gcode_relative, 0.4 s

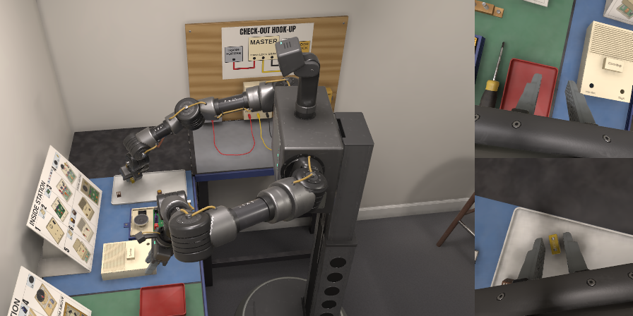R 713 -284 30, 30 -44 -85, -83 -57 0, 28. L 547 283 154, 47 6 -88, 13 -99 0, 36. Base. Camera 276 1252 1382, -1 -78 -63, -100 1 0

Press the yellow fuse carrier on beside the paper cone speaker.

T1 G91 G1 X0.9 Y-1.2 Z-2.3 A-0.2 B-0.2 C-0.1 S27.9
